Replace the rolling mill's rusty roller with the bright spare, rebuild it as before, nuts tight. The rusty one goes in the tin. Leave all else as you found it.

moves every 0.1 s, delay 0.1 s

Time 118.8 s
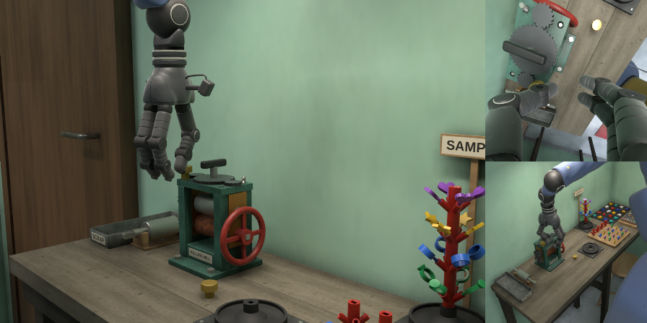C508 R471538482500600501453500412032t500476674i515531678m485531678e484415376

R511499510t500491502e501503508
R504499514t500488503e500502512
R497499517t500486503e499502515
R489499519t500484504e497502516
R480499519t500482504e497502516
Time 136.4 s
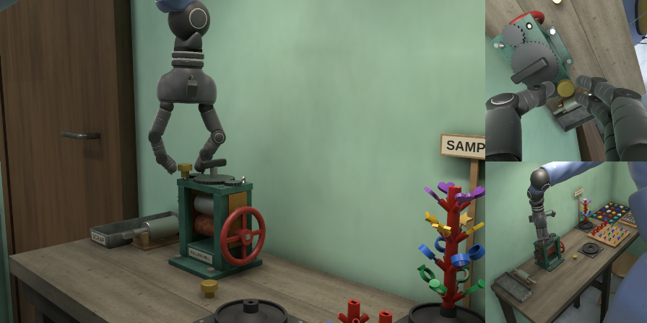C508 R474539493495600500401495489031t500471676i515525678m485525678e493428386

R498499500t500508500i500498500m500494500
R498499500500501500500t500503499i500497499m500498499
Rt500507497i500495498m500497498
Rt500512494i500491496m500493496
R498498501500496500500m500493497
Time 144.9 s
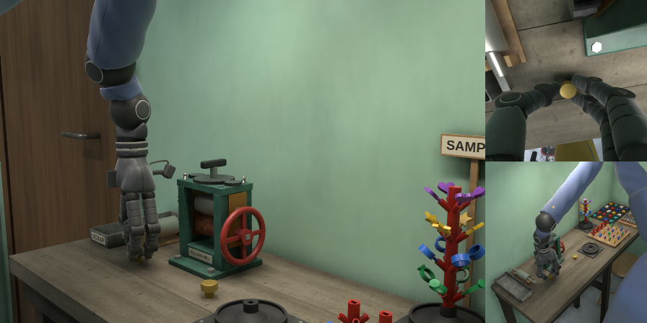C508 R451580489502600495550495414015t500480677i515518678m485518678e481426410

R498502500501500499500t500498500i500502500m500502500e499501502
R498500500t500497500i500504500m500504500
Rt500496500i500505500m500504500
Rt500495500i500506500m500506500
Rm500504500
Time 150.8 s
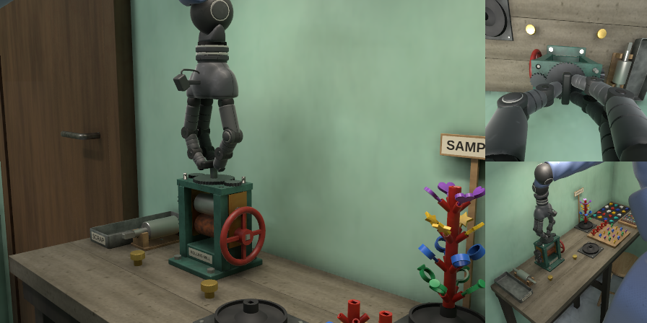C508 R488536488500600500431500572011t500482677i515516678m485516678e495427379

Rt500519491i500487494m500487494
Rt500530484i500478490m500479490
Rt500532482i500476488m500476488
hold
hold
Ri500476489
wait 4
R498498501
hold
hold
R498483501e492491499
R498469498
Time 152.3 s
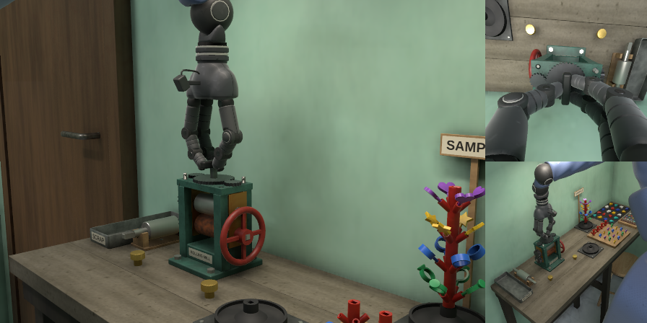C508 R488537488499600500431500572007t500485676i515515677m485515677e495427379

R493465488
R489475474
R484493460
R481511452e511506459
R479522449e513511458
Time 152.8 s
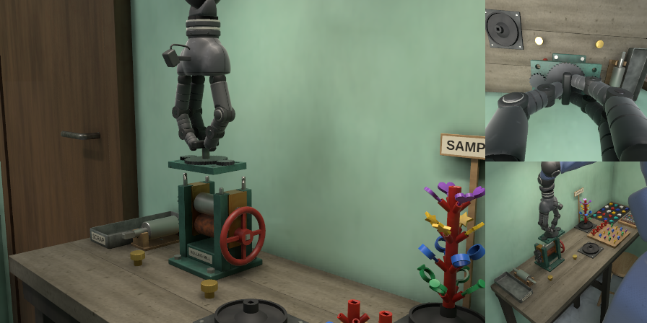C508 R483528475500600501431500572007t500485676i515515678m485515677e494423362

R478523450e513513459
R478523450e512515459
R479523450e510515459
R481525453e510517463
R484527461e510518470
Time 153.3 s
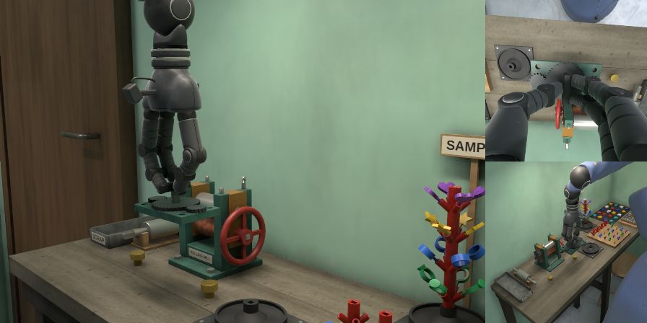C508 R473543447500600501431500572007t500485676i515515678m485515677e500430341

R489529476e511518485
R494529489e512517498
R497527498e513516505
R498527500e513516507
R498526500e512516508
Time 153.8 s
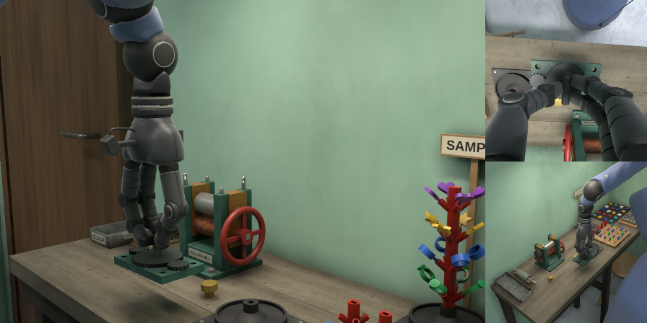C508 R470560438500600500431500572007t500485676i515515678m485515677e506439341

R498524500e511516506
R499513500e507511502
R499501500e502504498
Re500500496
hold
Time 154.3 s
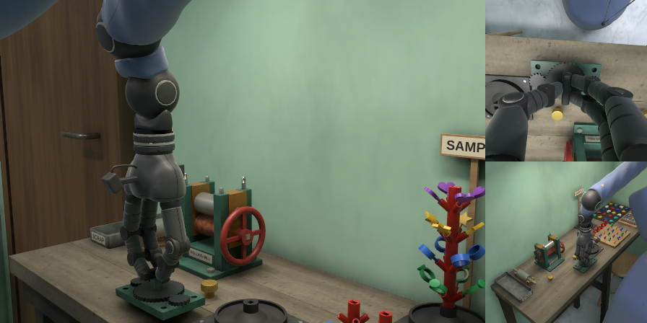C508 R470570438499600500431500572007t500485676i515515678m485515677e509443344

R499496501
R499502501501501501500i500475488
R499510500502501502500t500523488i500481491m500481492e507513491
R499510500502500502500t500508497i500493498m500493498e506511492
R499505500t500499500i500501500m500501500
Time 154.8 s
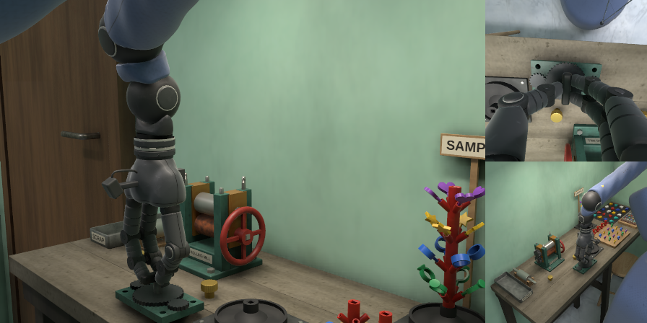C508 R470573438498600501431498573007t500485676i515515678m485515677e511446343

R498500500t500498500i500502500m500502500
Rt500497500i500503500m500503500
R499500500t500497500i500504500m500504500
Rt500492500i500507500m500507500
hold
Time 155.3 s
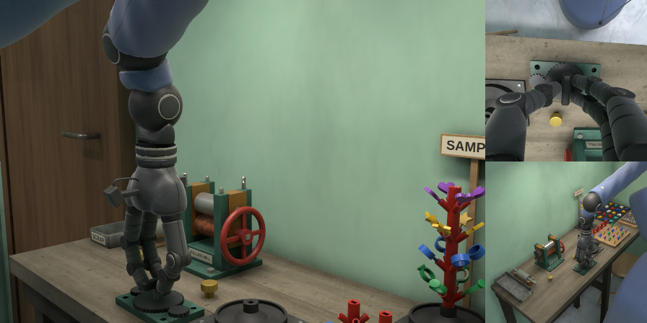C508 R470575438497600502431496572015t500481676i515519678m485518678e511447343

hold
R499484507t500496500i500504500m500504500
R501469515t500495500i500506500m500506500
R504464528e489481512
R506466540e489480525
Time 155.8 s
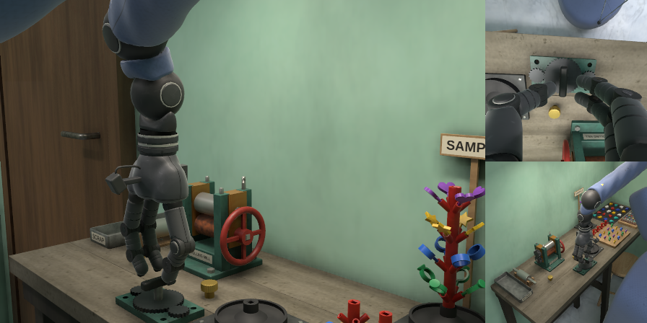C508 R470568441497600502431496572032t500472676i515526678m485526678e510444343

R507466547
R507466547
R507466546
R506467545e486484533
R506467546
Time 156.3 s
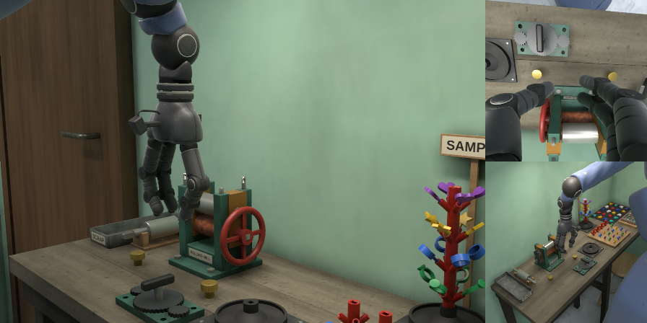C508 R474551464497600502431496572037t500469676i515530678m485530678e503434360

R507467547
R507467546
R507469545e482486535
R506481539500500498500e485491533
R504496531e493501529
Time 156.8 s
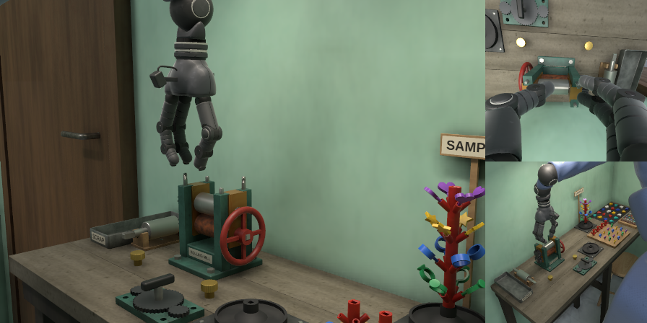C508 R478533489497600502431496572037t500469676i515530678m485530678e493425379

R502512518501500499500e503510517
R500521506e509513507
R498516500
hold
hold
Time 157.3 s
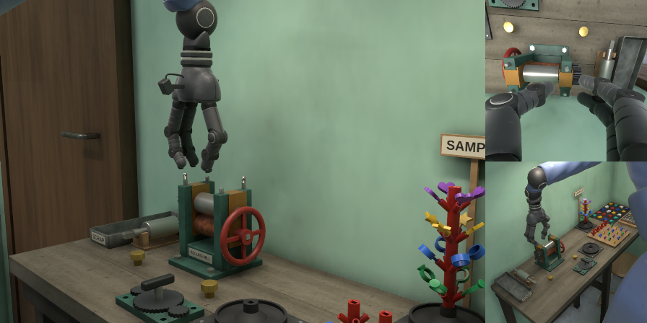C508 R479539498498600502431497572037t500469676i515530678m485530678e493428388

R498498500
R499501500
R499513500
R499524499499500500500
R499524500
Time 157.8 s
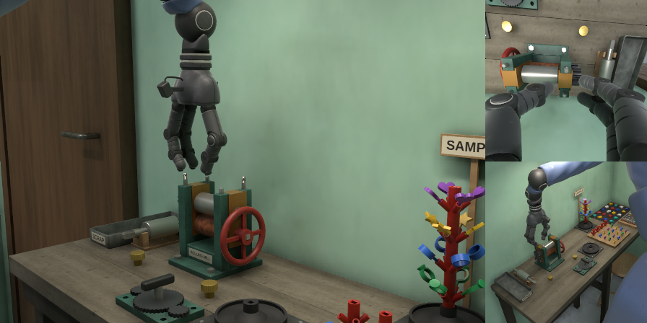C508 R479542498498600502431497572037t500469676i515530678m485530678e495431389

R498516500
R498508500
hold
Rt500502501i500496500m500496500
Rt500506501i500494500m500494500
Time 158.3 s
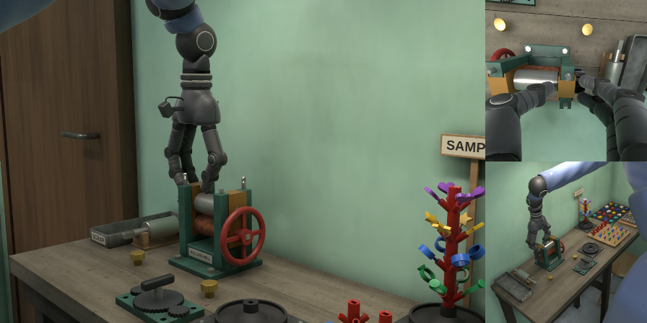C508 R479548498498600501431498572037t500470676i515530678m485530678e496433390

Rt500505499i500496499m500496499
Rt500514496i500490497m500490497
Rt500521492i500484495m500484495
Rt500520492i500484495m500484495
Ri500485495
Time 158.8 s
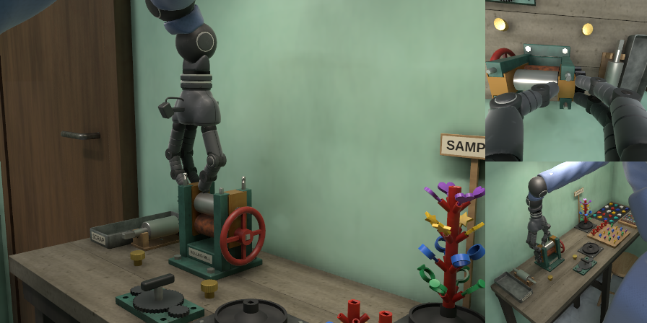C508 R479549498498600501431498572021t500478675i515522677m485522676e496433390

Ri500485495m500485495
Rt500519493
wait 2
R498485500e495492496
R498470500e490485493
R498461500e489483492
R497463498e490485493
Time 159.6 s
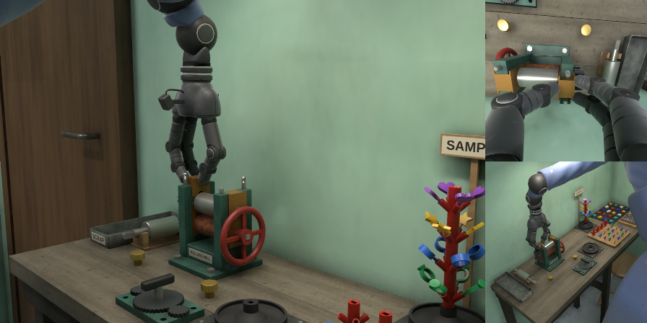C508 R479541498498600502431498572021t500478675i515522677m485522677e493428388

R492469490e492486487
R485478479e497489479
R477496466e505498472
R471514458e512506469
R469524455e515510469
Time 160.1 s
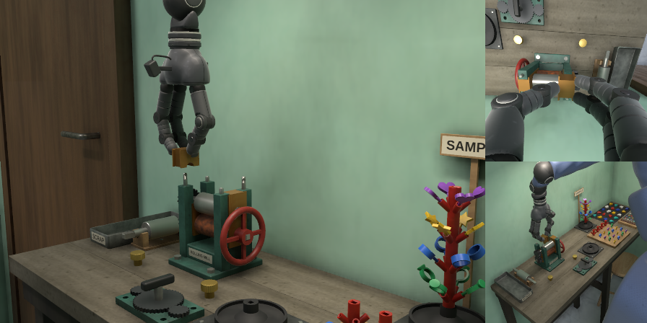C508 R473531489499600502431498572021t500478675i515522677m485522677e492423378

R469525455e514511471
R470525456e514513473
R472526461e513514479
R480529473e513515491
R489532486e513517502
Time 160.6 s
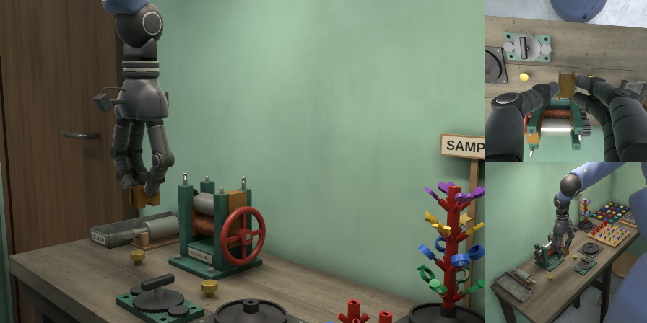C508 R459545465499600502431498572021t500478675i515522677m485522677e499428364

R495532496499500501500e513518508
R498530499e512518510
R499528500e511518510
R499527500e511518510
R499528500e511519510
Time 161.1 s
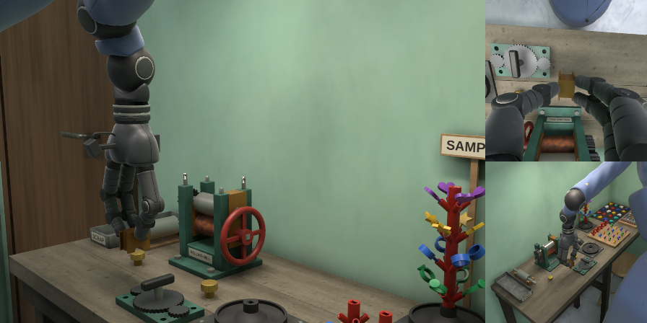C508 R456562461498600501431498572021t500478675i515522677m485522677e504437368

R498527500e510518510
R498516500
hold
hold
hold
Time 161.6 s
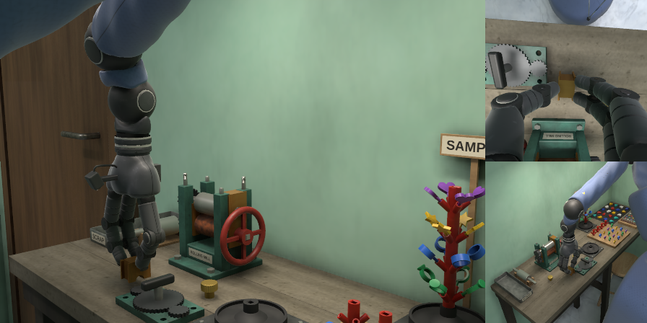C508 R456574461498600501431498572021t500478675i515522677m485522677e508443373

R500505501
R500511502t500514494i500488496m500488496
R500512502t500505498i500496499m500496499
R499507501t500499500i500501500m500501500
R498502500t500498500i500502500m500502500
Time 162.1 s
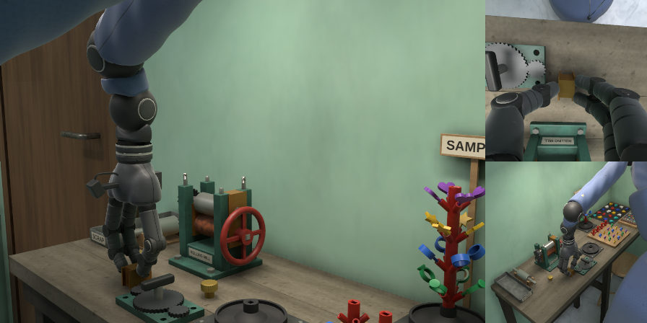C508 R456578461498600501431498572022t500478675i515522677m485522677e509446375

Rt500497500i500503500m500503500
Rt500497500i500504500m500504500
Rt500497500i500503500m500503500
Rt500497500i500503500m500503500
Rt500497501m500502501
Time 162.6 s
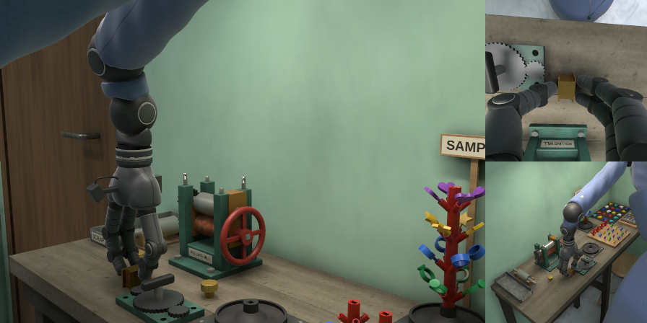C508 R456579461498600501431498572032t500473675i515527677m485527677e510447375

R499496500t500497501i500502501m500502501
R499484500
R502470501e492484486
R512461506t500499500e490480482
R525459511e491483482
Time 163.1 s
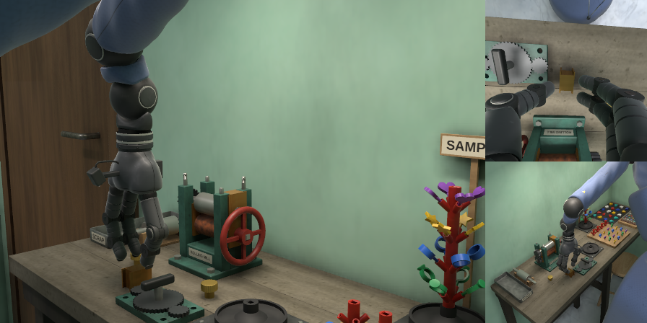C508 R457570461498600502431498572036t500470676i515529678m485529678e508443372

R536460516e492486484
R542462518m500501500e492487490
R544462519e492487495
R544462519e491487499
R544462519e490488503
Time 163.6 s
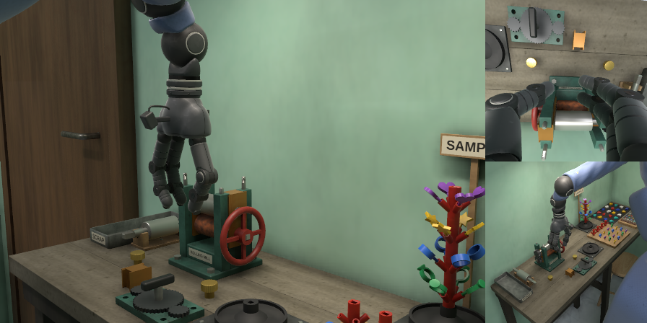C508 R479549471497600501431497572037t500469676i515529678m485530678e503434365

R542466518e491489506
R533481515500500498500
R523496511
R511503505
hold
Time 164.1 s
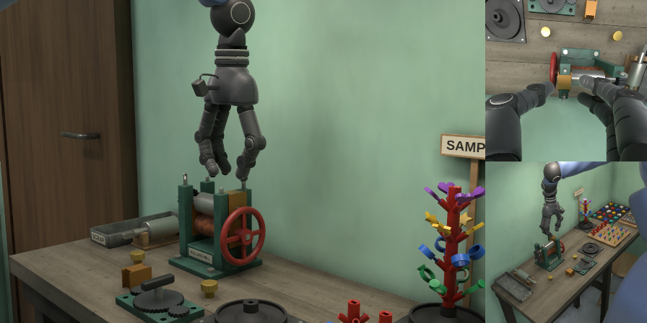C508 R497539479498600501431498572037t500469676i515529678m485530678e499430368

hold
hold
hold
R499499501
hold
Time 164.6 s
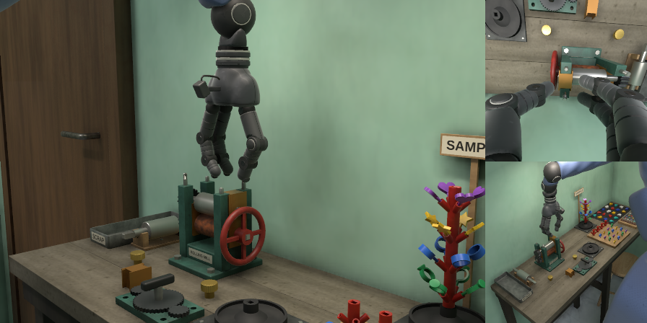C508 R497539479498600501431498572037t500469676i515529678m485530678e499430368

R499500501
hold
hold
hold
R499511500501500500500
R499523499
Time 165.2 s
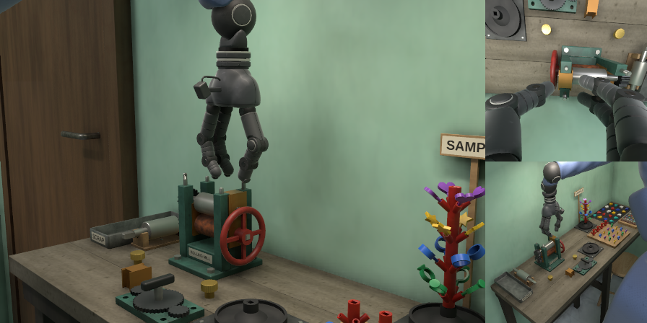C508 R497539479498600501431498572037t500469676i515529678m485530678e499430369

R499524499e509513501
R499516500
R497506500
R498501500
hold
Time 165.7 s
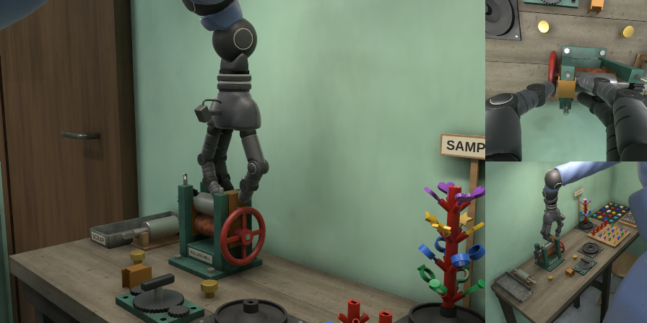C508 R497549479498600502431497572037t500469676i515529678m485530678e503435369

Rt500503501i500496500m500496500
Rt500510501i500495500m500490500
Rt500504500i500495500m500495500
Rt500506500i500495500m500495500
Rt500501500i500495500m500499500
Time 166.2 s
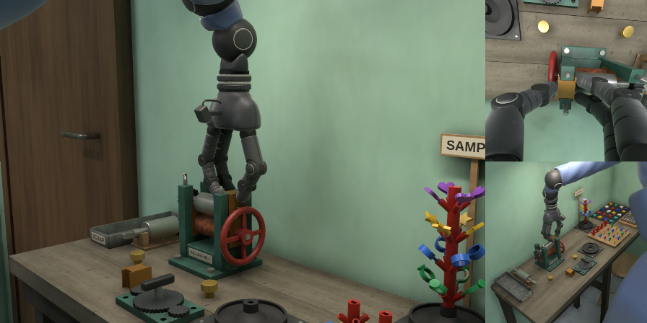C508 R497549479498600502431497572026t500475677i515525678m485524678e503435369

Rt500505498i500498499m500497499
Rt500512495i500493497m500491497
Rt500518492i500488495m500486495
Rt500514495i500490497m500489496
Rt500514495i500490497m500488496
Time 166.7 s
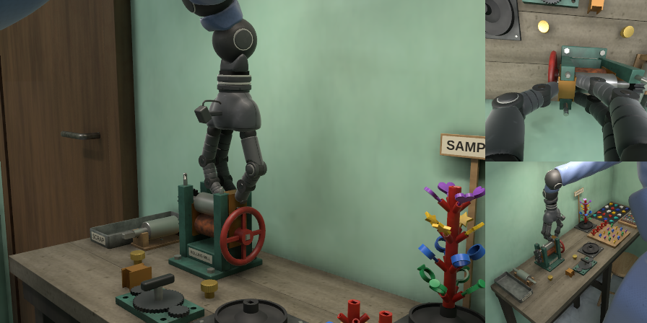C508 R497549479498600502431497572021t500478676i515522677m485522678e503435369

Ri500489497
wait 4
R498498500
hold
hold
R498484500
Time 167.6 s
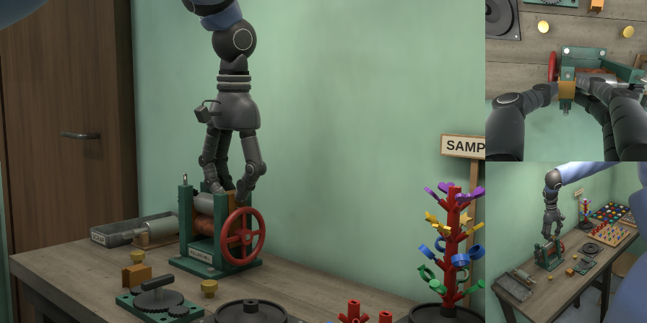C508 R497549479498600502431497572021t500478676i515522678m485522678e503435369

R498469499
R498462499e489484494
R500464499e489484496
R507473495t500517493i500488495m500486495e493490494
R515486490t500518493i500486495m500485495e499497490
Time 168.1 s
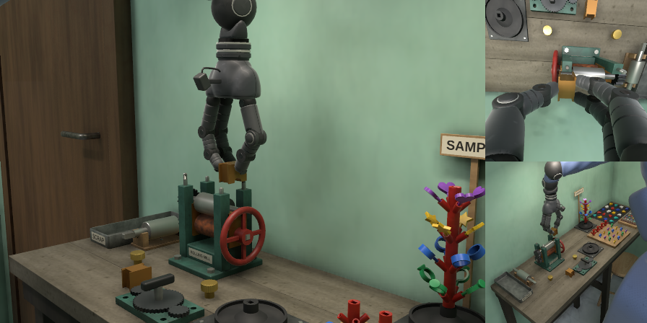C508 R498534478498600503431497572021t500478676i515522678m485522678e499429366

R525510485t500519492m500484494e508509487
R531530481i500486495e516519486
R533541479e519525485
R532541479e518525485
R531540479e518525485
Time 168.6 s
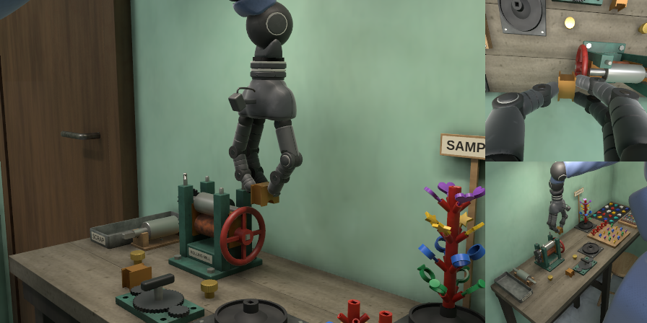C508 R515549468498600502431497572021t500478676i515522677m485522678e505437358

R530539480e517525487
R523538485e515524491
R514536491e513522496
R505531496e511519500
R500526499e509516502
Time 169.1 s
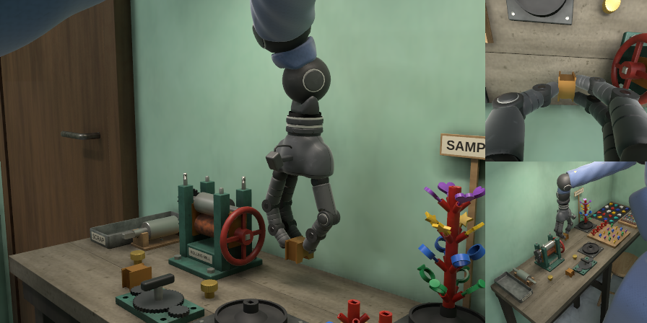C508 R526570461498600502431497572021t500478676i515522677m485522678e512448355

R498514500e505510501
R498503501e502504500
hold
hold
R500505500
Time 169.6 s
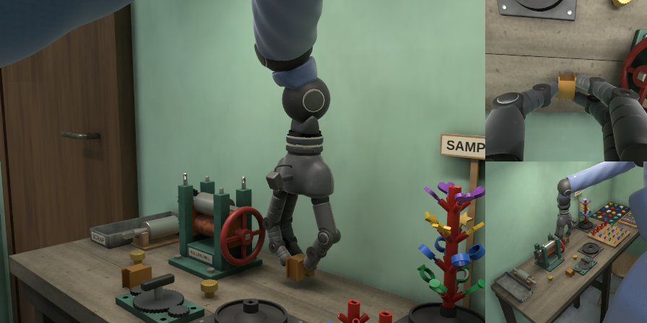C508 R526574461498600502431497572021t500478676i515522677m485522678e513450355

R501512500500500501500t500515494i500489496m500488496
R501512500t500505499i500496499m500496499
R500507500t500499500i500501500m500501500
R498502500500500500500t500498500i500502500m500502500
R498501500t500497500i500503500m500503500
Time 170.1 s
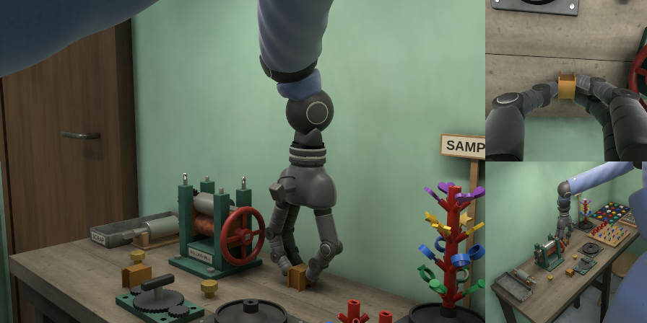C508 R527579461497600502431496572024t500477676i515523678m485523678e515453356

Rt500496500i500504500m500504500
Rt500494500i500505500m500505500
hold
hold
R498483500
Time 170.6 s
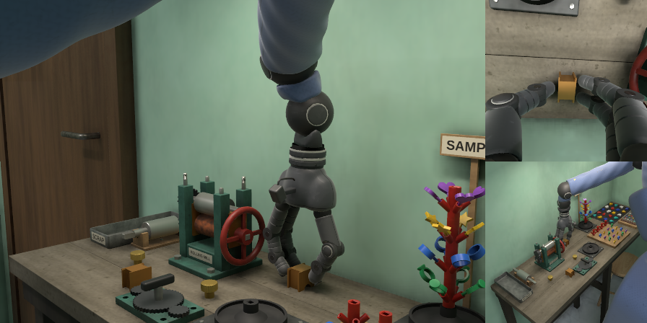C508 R527579461497600502431496572036t500470676i515529678m485529678e515454356

R498467500t500499500e492484497
R499460500e490480496
R498462500e490483497
R499462501e490484498
R499462501e490484499
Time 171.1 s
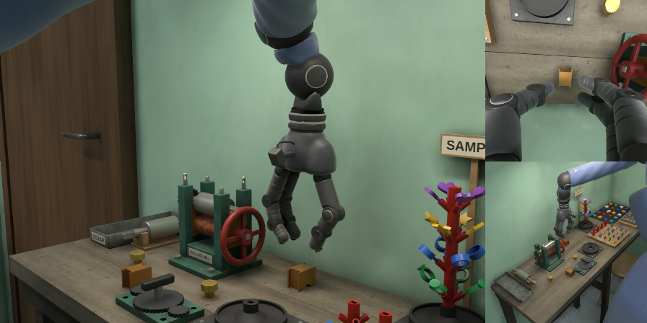C508 R527561461497600503431496572037t500469676i515529678m485529678e510444353

R499461501e490484499
R497462500e490484500
R494462503500496500500e488482503
R489462508500489499500t500495500i500505500m500505500
R475475518500473498500t500493500i500508500m500508500
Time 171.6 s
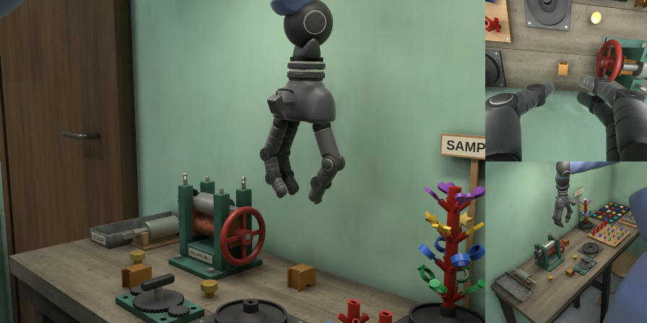C508 R525542462497600503428496569038t500469676i515529678m485529678e504435352

R462489528500459498500
R456498533500453498500e486483532
R456500533500452498500e484483533
R456500532500452498500e484485532
R456501532500451498500e483487533
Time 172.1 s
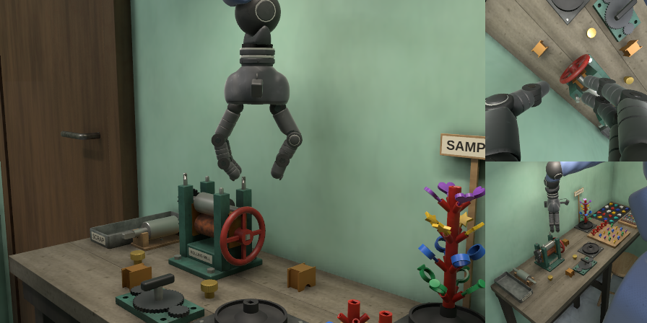C508 R503539478499600501401499489052t500462676i515537678m485537678e493423369

R456502532500451498500e482487533
R459506530500455499500e484491532
R473516520500471500500e495501523
R488525509501487500500e507511513
R497518501
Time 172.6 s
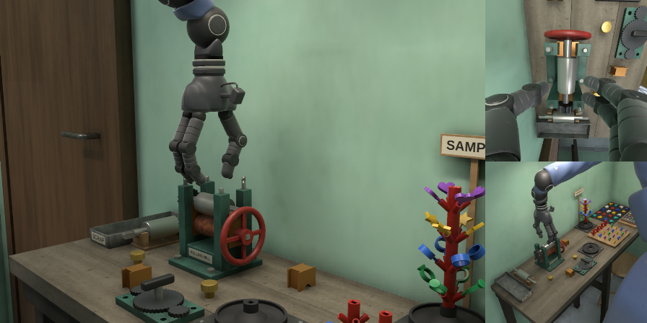C508 R486546490501600500427500431052t500462676i515537678m485537678e487420384

R499506500
R498498500
hold
R498501500
R499512500
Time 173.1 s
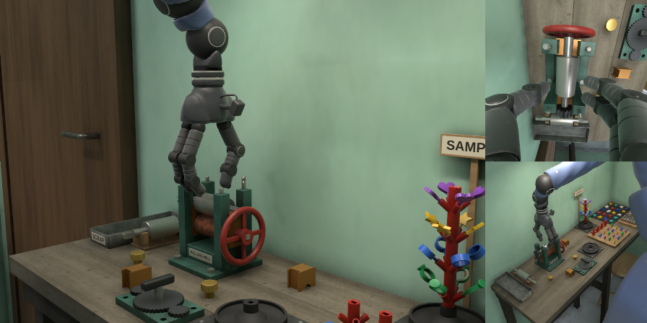C508 R486547490500600501428501431052t500462676i515537678m485537678e488421384

R499523500499500501500
R499523501
R498516501
R497507500
hold
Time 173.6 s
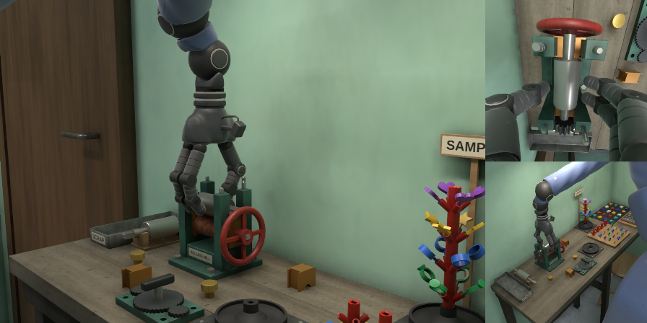C508 R486557490499600500428499431052t500462676i515537678m485537678e492426387

R499498500
Rt500504500i500496500m500496500
Rt500512500i500488500m500488500
Rm500488500
Rt500503500i500498500m500498500
